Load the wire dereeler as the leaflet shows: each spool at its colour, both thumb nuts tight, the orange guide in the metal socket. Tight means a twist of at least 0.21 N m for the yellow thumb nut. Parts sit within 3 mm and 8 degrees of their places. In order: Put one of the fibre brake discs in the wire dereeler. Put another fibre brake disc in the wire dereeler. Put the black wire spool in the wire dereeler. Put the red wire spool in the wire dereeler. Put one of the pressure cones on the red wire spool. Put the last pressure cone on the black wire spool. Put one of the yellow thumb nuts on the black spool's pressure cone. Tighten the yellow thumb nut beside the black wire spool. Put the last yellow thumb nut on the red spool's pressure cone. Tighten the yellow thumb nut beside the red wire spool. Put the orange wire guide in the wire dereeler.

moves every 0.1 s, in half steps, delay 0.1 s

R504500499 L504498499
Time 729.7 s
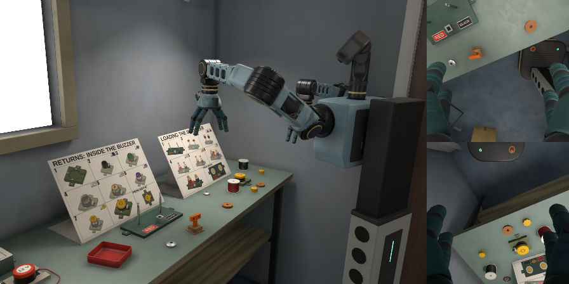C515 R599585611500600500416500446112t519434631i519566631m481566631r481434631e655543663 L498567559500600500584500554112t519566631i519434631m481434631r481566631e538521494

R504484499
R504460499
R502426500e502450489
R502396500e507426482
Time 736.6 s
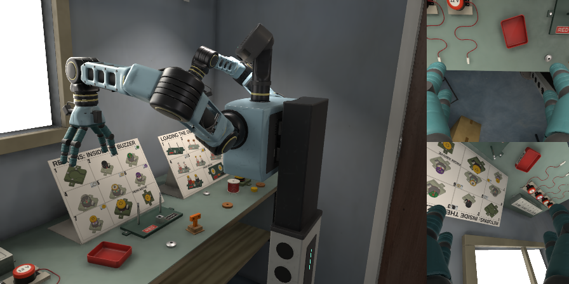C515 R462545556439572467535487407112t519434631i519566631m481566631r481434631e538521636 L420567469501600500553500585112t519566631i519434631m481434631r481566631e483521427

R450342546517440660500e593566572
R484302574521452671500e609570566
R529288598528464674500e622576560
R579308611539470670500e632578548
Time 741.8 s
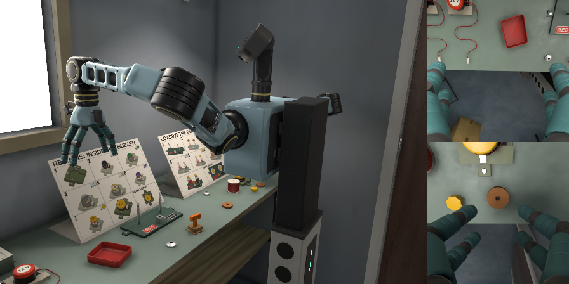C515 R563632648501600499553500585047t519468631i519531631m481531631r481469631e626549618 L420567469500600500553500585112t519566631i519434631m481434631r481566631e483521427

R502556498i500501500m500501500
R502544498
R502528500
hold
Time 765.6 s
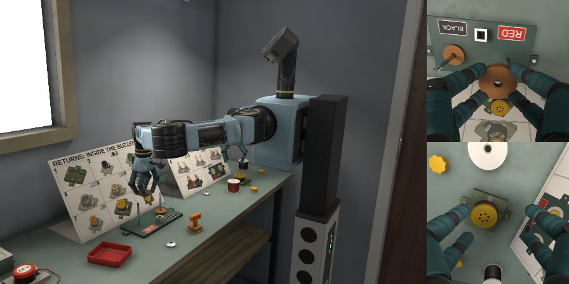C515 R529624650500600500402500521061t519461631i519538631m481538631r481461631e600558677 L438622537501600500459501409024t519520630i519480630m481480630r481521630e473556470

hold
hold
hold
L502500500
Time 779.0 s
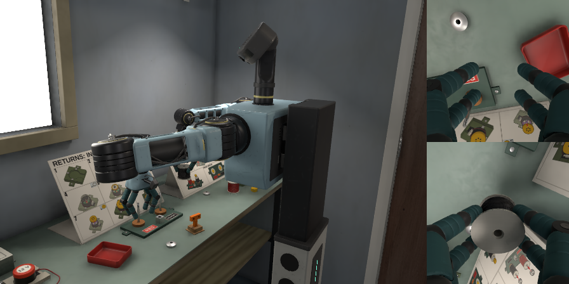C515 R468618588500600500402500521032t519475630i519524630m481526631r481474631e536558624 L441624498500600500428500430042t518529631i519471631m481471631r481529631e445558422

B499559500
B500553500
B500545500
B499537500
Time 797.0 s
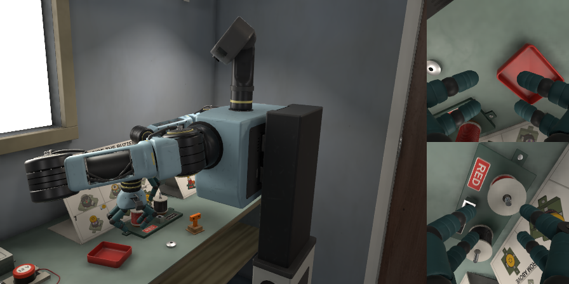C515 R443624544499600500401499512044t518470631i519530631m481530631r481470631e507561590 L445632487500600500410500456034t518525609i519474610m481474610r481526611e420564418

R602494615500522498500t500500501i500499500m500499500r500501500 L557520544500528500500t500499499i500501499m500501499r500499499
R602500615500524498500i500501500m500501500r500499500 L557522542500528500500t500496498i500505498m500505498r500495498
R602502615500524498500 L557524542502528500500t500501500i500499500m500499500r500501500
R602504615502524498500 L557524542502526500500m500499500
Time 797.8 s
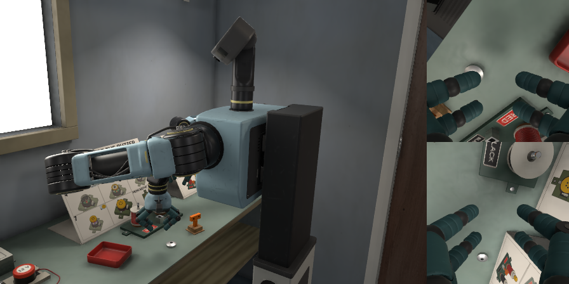C515 R473623579499600500407499536042t519471632i519529631m481529631r481471631e548559604 L462640500500600499401500484032t518524609i519476609m481476609r481524609e419571441

R581502590500518498500 L538528527502522500500
R565502571502516498500 L532528520502520500500
R543502545 L523528514502518500500
L514526508502514500500
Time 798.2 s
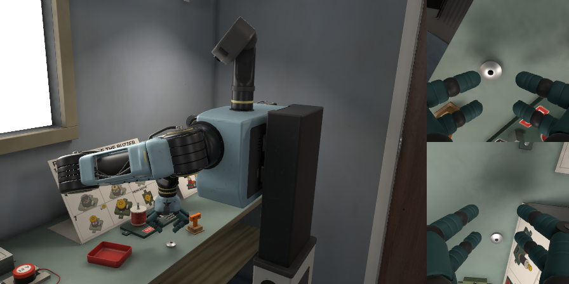C515 R485624593499600499410500544042t519471632i519529631m481529631r481471631e561558603 L468644505500600499400500496032t518524609i519476609m481476609r481524609e421574448

L507518503502510500500
hold
hold
hold
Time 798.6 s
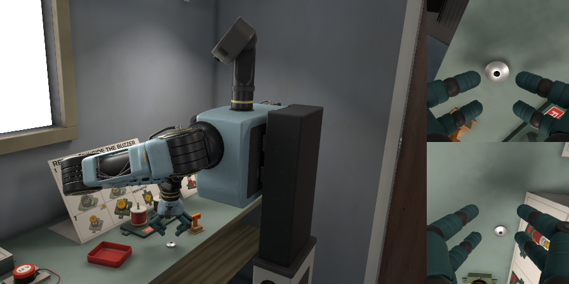C515 R487624595500600500411500546042t519471632i519529631m481529631r481471631e562558603 L469647506500600500400500501032t518524609i519476609m481476609r481524609e421575449

hold
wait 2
R497498494
hold
hold
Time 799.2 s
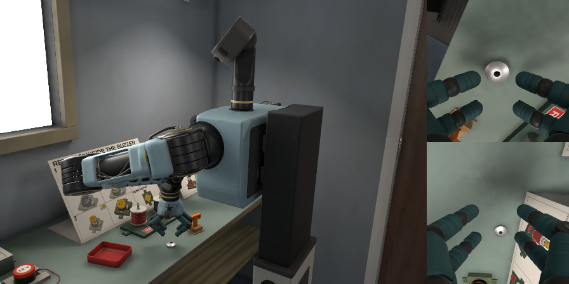C515 R487624595500600500411500546042t519471632i519529631m481529631r481471631e562558603 L469647506500600500400500501032t518524609i519476609m481476609r481524609e421575449

hold
hold
L503514495e503500507
L503530495
L503546493
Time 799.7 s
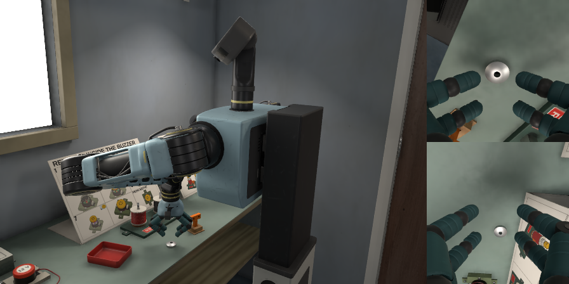C515 R486624595500600500411500546042t519471632i519529631m481529631r481471631e562558603 L469649506500600500400500501032t518524609i519476609m481476609r481524609e421575449

L501554496500500500500
L501552496
L501544496
L502528498
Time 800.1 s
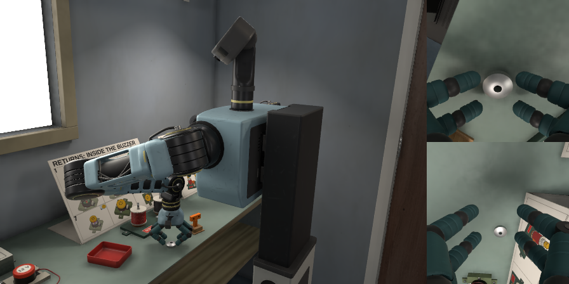C515 R486624595500600500411500546042t519471632i519529631m481529631r481471631e562558603 L469656506500600500400500501032t518524609i519476609m481476609r481524609e422578449

hold
L500504498
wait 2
Lt500495500i500505500m500505500r500495500
hold
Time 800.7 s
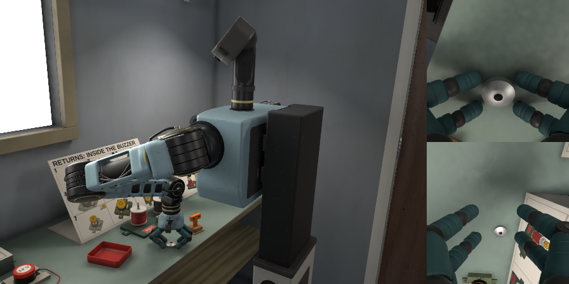C515 R487624595500600500411500546042t519471632i519529631m481529631r481471631e562558603 L470658505500600500400500501032t518524609i519476609m481476609r481524609e423580449

Lt500495500
Lt500495500i500505500m500505500r500495500
Lt500495500i500505500m500505500r500495500
Lt500495500
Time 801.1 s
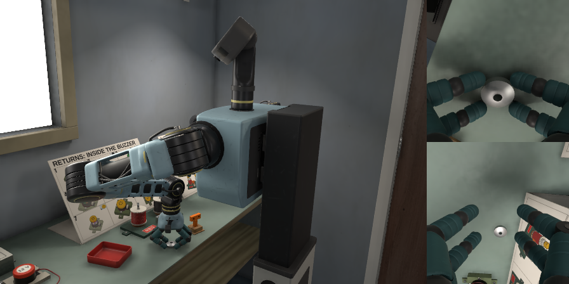C515 R486624595500600500411500546042t519471632i519529631m481529631r481471631e562558603 L469658505500600500400500501019t518517609i519482609m481482609r481518609e423580449

Lt500495500i500505500m500505500r500495500
Lt500496501i500504501m500504501r500496501
Lt500501500i500500501m500499500r500496500
Lt500499499i500502498m500503498r500498498
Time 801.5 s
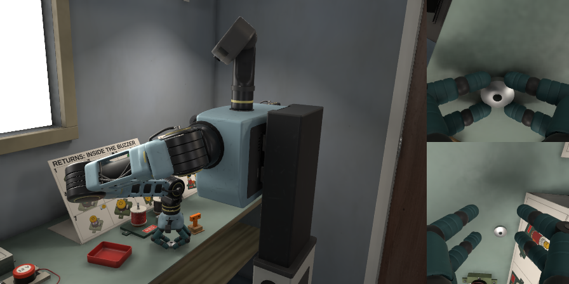C515 R486624595500600500411500546042t519471632i519529631m481529631r481471631e562558603 L469658505500600500400500501011t518513609i519486609m481486609r481514609e423580449

Lt500496496i500506495m500506495r500494495
Lt500493495i500509493m500510493r500492493
L500492498t500495496m500509494
L500476500500498500500t500496498i500507496r500493496
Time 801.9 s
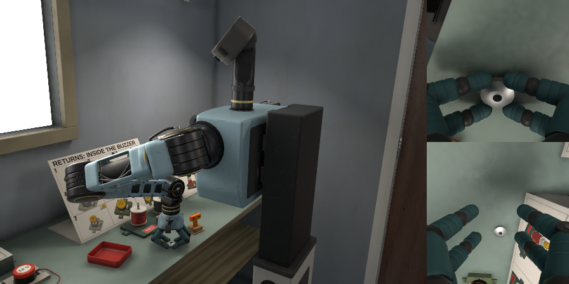C515 R486624595500600500411500546042t519471632i519529631m481529631r481471631e562558603 L469659505500600500400500501008t518512607i519487607m481487608r481513608e423580449

L489458508500494500500m500508495
L474442523500486500500
L455430539500478500500
L437424555500472500500
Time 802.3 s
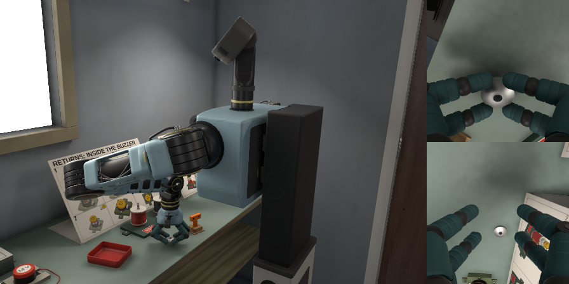C515 R486624595500600500411500546042t519471632i519529631m481529631r481471631e562558603 L467652507500600500400500497008t518512608i519488608m481487608r481513608e422576449

L425420565500468500500
L418418571500466500500e492454520
L414420574500464500500
L413420574500462502500
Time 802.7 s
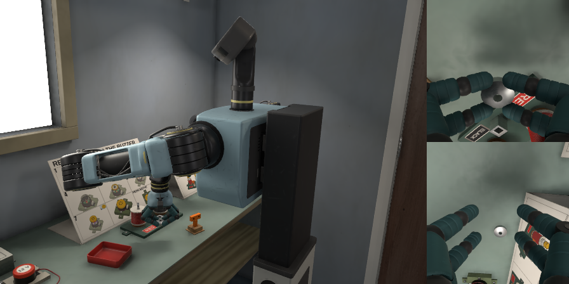C515 R486624595500600500411500546042t519471632i519529631m481529631r481471631e562558603 L456640518501600499402500480008t518512608i519488608m481487608r481513608e421570452

L413426576500462502500
L414436574502464502500
L425458565502468500500
L440488550502472502500
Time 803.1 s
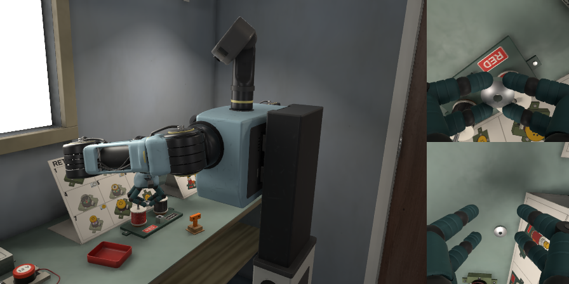C515 R486624595500600500411500546042t519471632i519529631m481529631r481471631e562558603 L442630530500600499408500461008t518512608i519488608m481487608r481513608e421565458

R501498496 L461506532502480502500
L479512516502488502500
hold
hold
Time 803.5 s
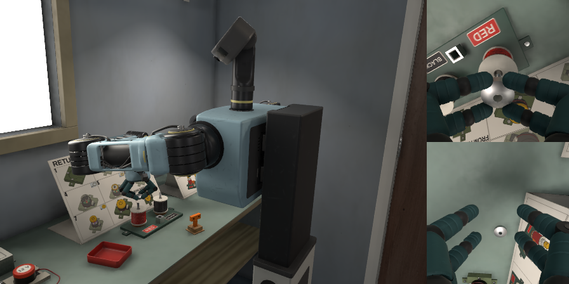C515 R486624594500600500411500546042t519471632i519529631m481529631r481471631e562558603 L436630535501600500412500452008t518512608i519488608m481487608r481513608e422566460

hold
hold
L501510496
L503522495
L503528495
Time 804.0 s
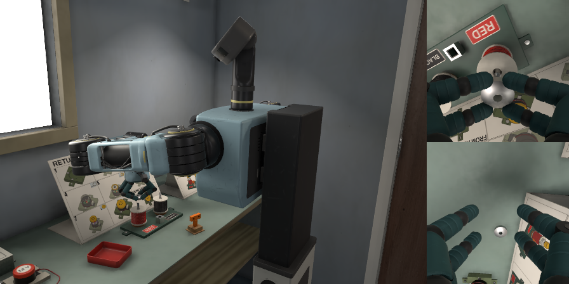C515 R487624594500600500411500546042t519471632i519529631m481529631r481471631e562558603 L436631535500600500413500451008t518512608i519488608m481487608r481513608e422567460

L503528495
L502528498
L501530496
L502532498
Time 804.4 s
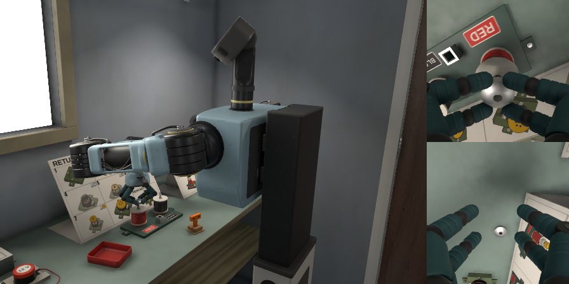C515 R486624594500600500411500546042t519471632i519529631m481529631r481471631e562558603 L436635535500600500413500451008t518512608i519488608m481487608r481513608e423569461

L502530498
L502522498
hold
hold
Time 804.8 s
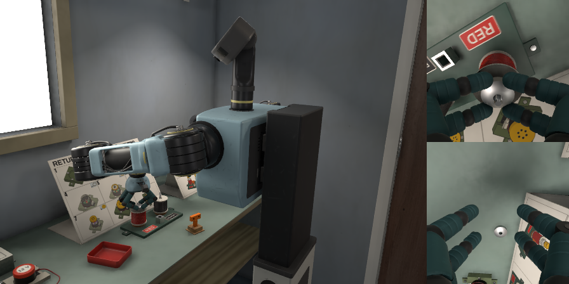C515 R486624594500600500411500546042t519471632i519529631m481529631r481471631e562558603 L436640535500600500413500451008t518512608i519488608m481487608r481513608e424571461

hold
hold
Lt500497498i500505497m500505497r500494496
Lt500499499i500502499m500502499r500498499
L502496498t500501500i500499500m500499500r500501500
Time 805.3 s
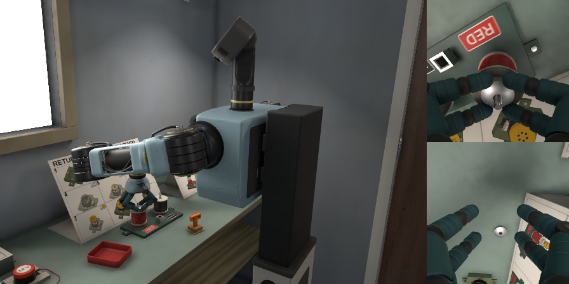C515 R486624594500600500411500546042t519471632i519529631m481529631r481471631e562558603 L436640535500600500413500451008t518512608i519487608m481487608r481513608e424571461

L502492498t500503500i500497500m500497500r500503500
L502474498t500505500i500495500m500495500r500505500
L504452497500498500500t500512500i500489500m500489500r500511500
L515424495500496500500t500510501i500491501m500491501
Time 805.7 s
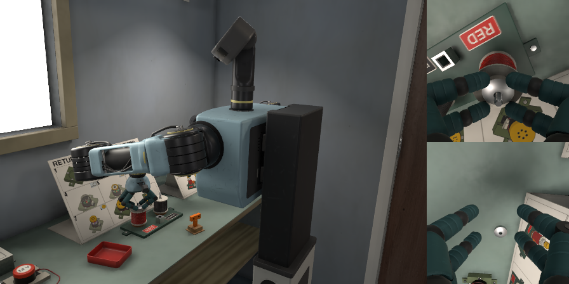C515 R486624594500600500411500546042t519471632i519529631m481529631r481471631e562558603 L436638535500600500413500451016t518516608i519484608m481483608r481516608e423570461

L535412493500494500500t500506501m500494501r500506501
L569438489500490500500
L599480487498488500500
L615520484498486500500
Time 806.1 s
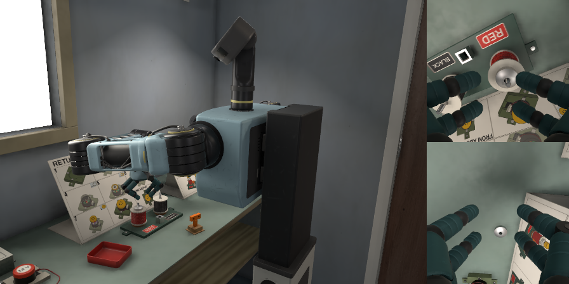C515 R486624594500600500411500546042t519471632i519529631m481529631r481471631e562558603 L442627535500600501415500448032t518524609i519476609m481476609r481524609e422566460

L615544484498486498500
L601548486500488498500
L581542488502490498500
L553526492
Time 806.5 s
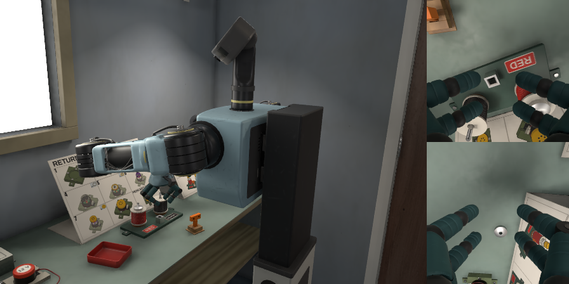C515 R487624594500600500411500546042t519471632i519529631m481529631r481471631e562558603 L460634533500600500419499441032t518524609i519476609m481476609r481524609e425570465

hold
L511504496500498500500
hold
hold
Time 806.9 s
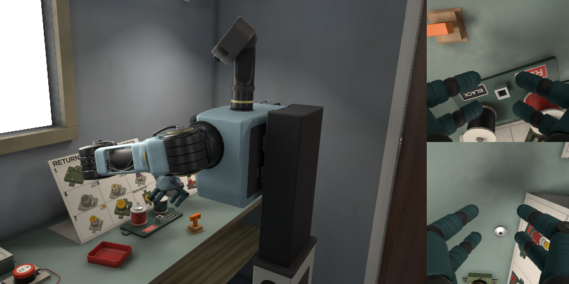C515 R486624594500600500411500546042t519471632i519529631m481529631r481471631e562558603 L464635532500600500420500440032t518524609i519476609m481476609r481524609e426571466

hold
hold
B500495500
B501487500
L502500500 B503478500
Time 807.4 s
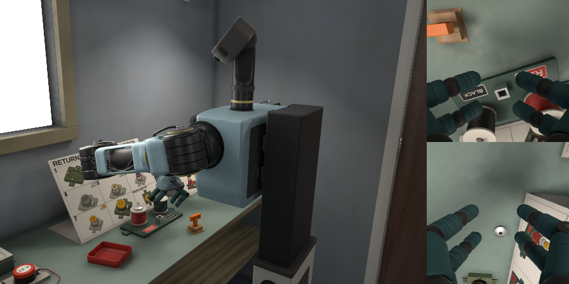C515 R487624595500600500411500546042t519471632i519529631m481529631r481471631e562558604 L464635532500600500420500440032t518524609i519476609m481476609r481524609e427571467

B504469500
B505461500
B505453500
B506448500
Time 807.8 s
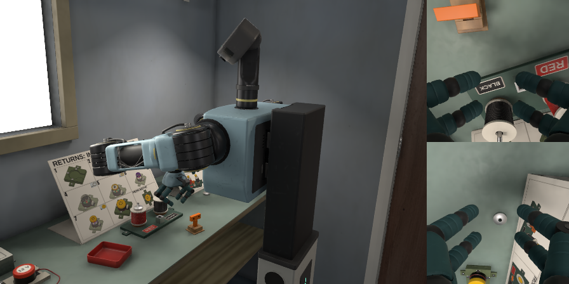C515 R493624608500600500411500546042t519471632i519529631m481529631r481471631e569558619 L470636545500600500420500440032t518524609i519476609m481476609r481524609e434571482

B507443500
B507439500
B507437500
B507437500
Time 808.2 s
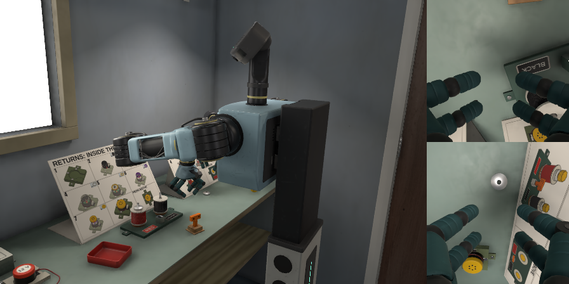C515 R503624629500600500411500546042t519471632i519529631m481529631r481471631e580558641 L481636567500600500420500440032t518524609i519476609m481476609r481524609e445571504

R502498498 B507438500
B507440500
B507444500
B506449500
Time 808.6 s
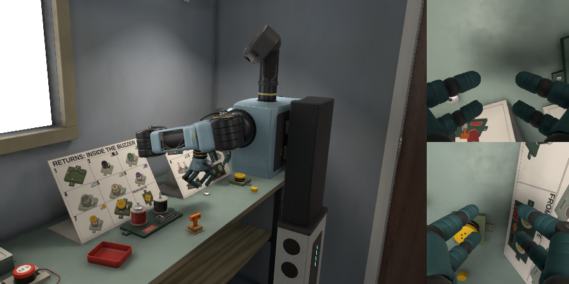C515 R515624653500600500411500546042t519471632i519529631m481529631r481471631e591558664 L492636590500600500420500440032t518524609i519476609m481476609r481524609e455571527

B505455500
B504462500
B503471500
B502480500
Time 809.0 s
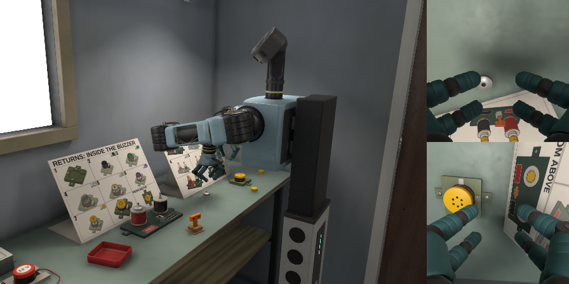C515 R522624669500600500411500546042t519471632i519529631m481529631r481471631e598558678 L500636606500600500420500440032t518524609i519476609m481476609r481524609e462571541

B501490500
hold
hold
hold
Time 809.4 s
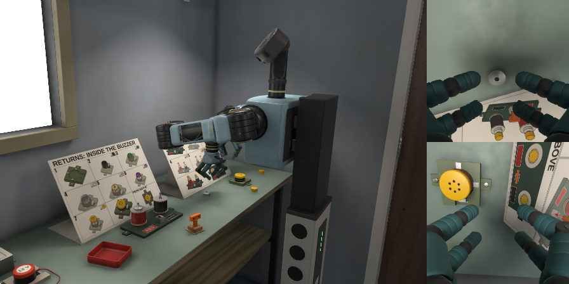C515 R524624672500600500411500546042t519471632i519529631m481529631r481471631e599558681 L501636610500600500420500440032t518524609i519476609m481476609r481524609e463571543

hold
hold
hold
hold
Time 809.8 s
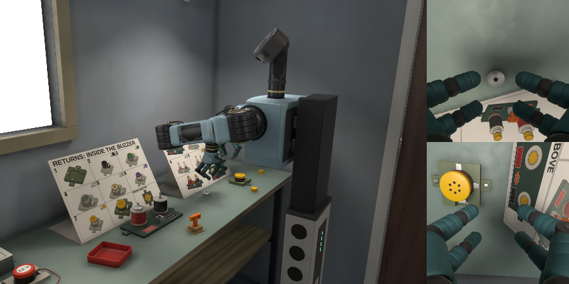C515 R524624672500600500411500546042t519471632i519529631m481529631r481471631e599558681 L501636609500600500420500440032t518524609i519476609m481476609r481524609e464571544

hold
L493512507
L487524519
L479540530
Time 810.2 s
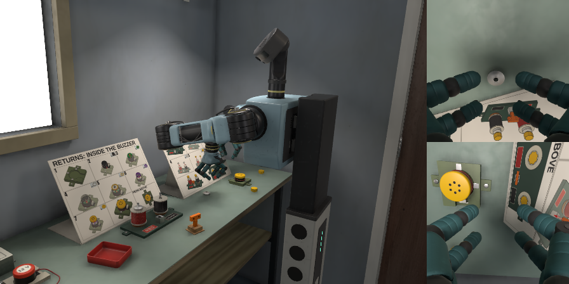C515 R524624672500600500411500546042t519471632i519529631m481529631r481471631e599558681 L501636610500600500420500440032t518524609i519476609m481476609r481524609e464572544

L474548536
L478552533
L482548524
L491534514
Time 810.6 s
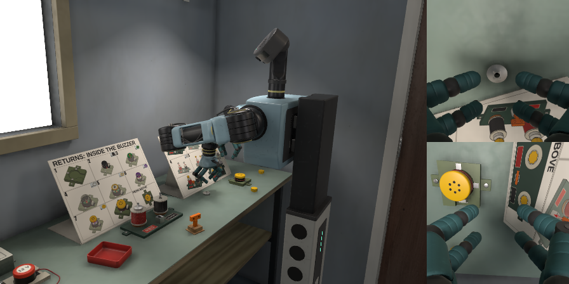C515 R524624672500600500411500546042t519471632i519529631m481529631r481471631e599558681 L497644616500600499420500440032t518524609i519476609m481476609r481524609e467575547

L495518505
hold
hold
hold
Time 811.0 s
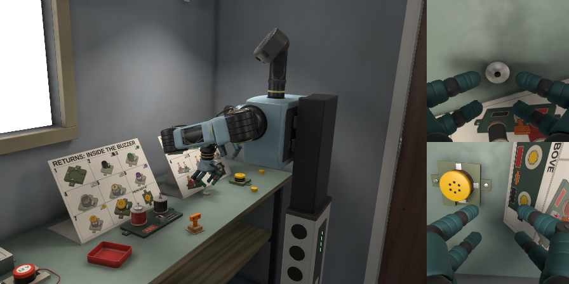C515 R524624672500600500411500546042t519471632i519529631m481529631r481471631e599558681 L496647617500600500420500440032t518524609i519476609m481476609r481524609e468576548

hold
L501514496
L503528495
L503546495
L501554496
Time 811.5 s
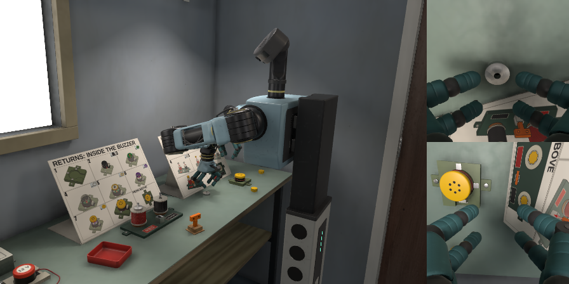C515 R524624672500600500411500546042t519471632i519529631m481529631r481471631e599558681 L497650617500600500420500440032t518524609i519476609m481476609r481524609e468578548

L501552496
L502542498
L500526498
L500514498
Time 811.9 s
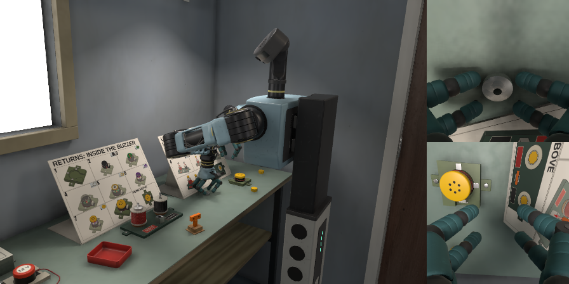C515 R524624672500600500411500546042t519471632i519529631m481529631r481471631e599558681 L497657617500600499420500440032t518524609i519476609m481476609r481524609e470581548

hold
hold
hold
Lt500495500i500505500m500505500r500495500
hold
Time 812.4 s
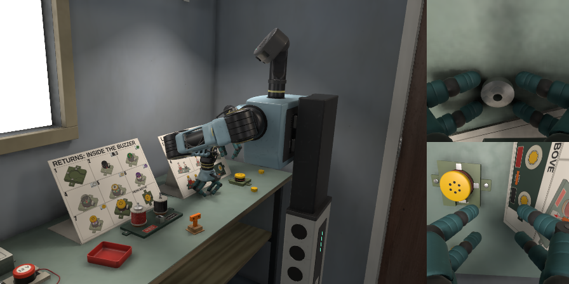C515 R524624672500600500411500546042t519471632i519529631m481529631r481471631e599558681 L497658617500600500420500440032t518524609i519476609m481476609r481524609e470581548

Lt500495500r500495500
Lt500495500i500505500m500505500r500495500
Lt500495500i500505500m500505500r500495500
Lt500495500m500505500r500495500
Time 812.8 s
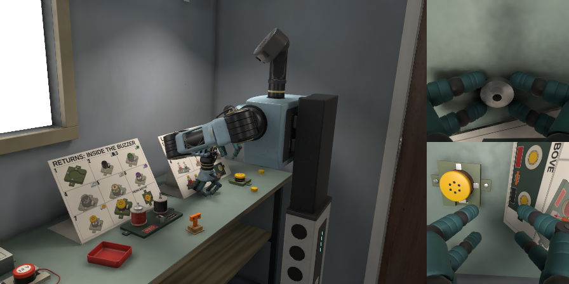C515 R524624672500600500411500546042t519471632i519529631m481529631r481471631e599558681 L497659617500600500420500440021t518518609i519481609m481481609r481519609e470581548

Lt500495500i500505500m500505500r500495500
Lt500499500i500505500m500500501r500495500
Li500501500m500500501r500499500
Lt500498499i500503498m500504498r500497498
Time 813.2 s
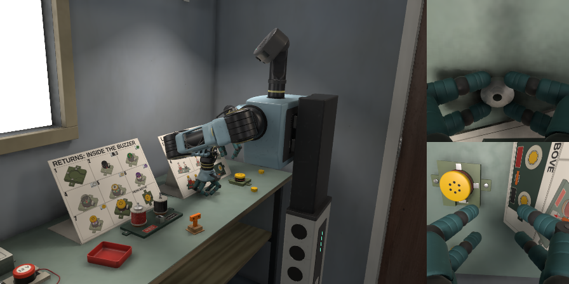C515 R524624672500600500411500546042t519471632i519529631m481529631r481471631e599558681 L497658617500600500420500440011t518514609i519486609m481485609r481513609e470581548

Lt500495496i500506495m500508495r500494495
Lt500493495i500508493m500510493r500491493
L501490496i500508494
L499476494t500495497i500507496m500508495r500493495
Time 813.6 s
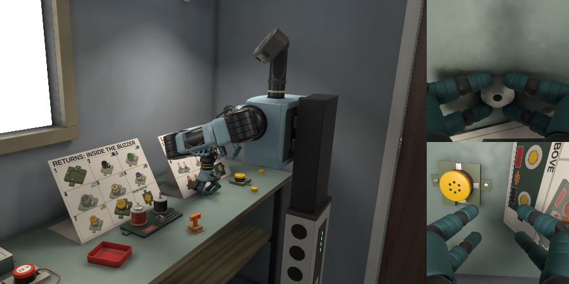C515 R524624672500600500411500546042t519471632i519529631m481529631r481471631e599558681 L497659617500600500420500440009t518512608i519488607m481487608r481512608e470581548

L488458482500498500500
L474446462
L456440439500496500500
L437438418500496500500
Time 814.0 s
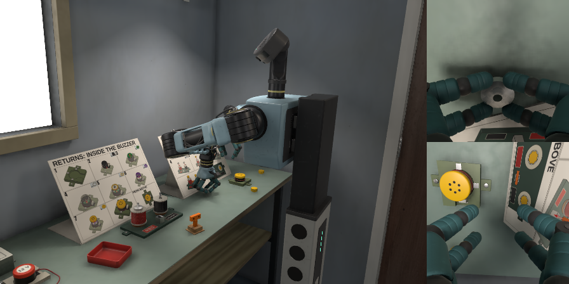C515 R524624672500600500411500546042t519471632i519529631m481529631r481471631e599558681 L494653614500600500420500439008t519512608i519488608m481487608r481512608e466578543

L426440404500494500500
L421440397500494500500
L420442393498492500500
L420442393e471456381
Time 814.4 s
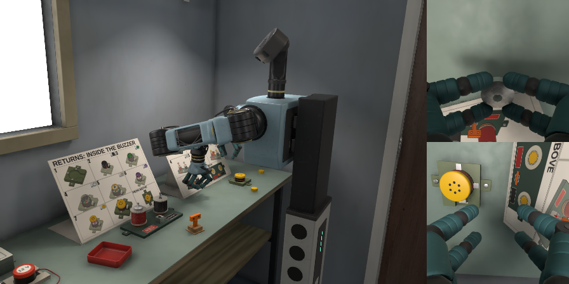C515 R524624672500600500411500546042t519471632i519529631m481529631r481471631e599558681 L483643600500600501422500437008t519512608i519488608m481487608r481512608e458572526

L420442393498492498500e481456379
L418442392498492498500e489452382
L418444392498492498500
L418444392498494500500
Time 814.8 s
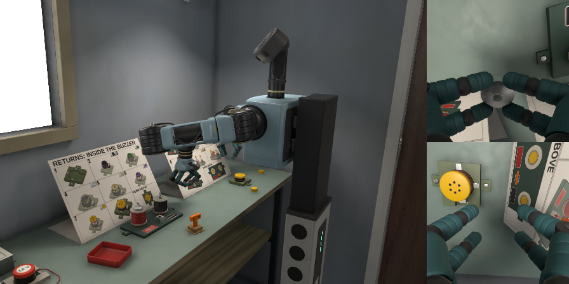C515 R524624672500600500411500546042t519471632i519529631m481529631r481471631e599558681 L471635584500600501425500434008t519512608i519488608m481487608r481512608e455565507

L418450394498494500500
L421460395498494500500
L431482407498494500500
L445506427498494500500
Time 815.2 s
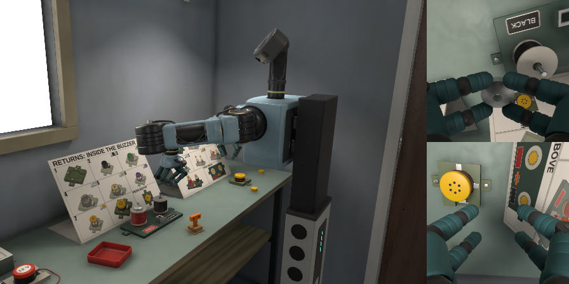C515 R524624672500600500411500546042t519471632i519529631m481529631r481471631e599558681 L458627568500600500427500432008t519512608i519488608m481487608r481512608e459561490

L466518452
L482518473
hold
hold
